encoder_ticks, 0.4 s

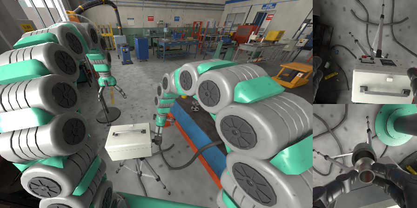R joints -28 6 -1 26 10 20 -157, 454 54 153, -6 10 -99, -100 -2 6, 19, tips 0 -18 145, 12 18 146, -12 18 146. L joints 9 6 5 17 -10 32 94, 543 361 329, 0 0 -100, 29 -96 0, 126, tips 0 75 145, 12 -74 147, -12 -74 147. Camera 36 12 704, 78 11 -61, 13 -99 0
1728,2115,2039,2343,2162,2273,256,19,0,-18,145,12,18,146,-12,18,146,2148,2114,2106,2239,1936,2408,3118,126,0,75,145,12,-74,147,-12,-74,147

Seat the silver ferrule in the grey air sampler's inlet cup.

1724,2119,2042,2350,2158,2259,254,4,0,-6,141,12,10,143,-12,8,143,2148,2114,2106,2239,1936,2408,3118,126,0,75,145,12,-74,147,-12,-74,147
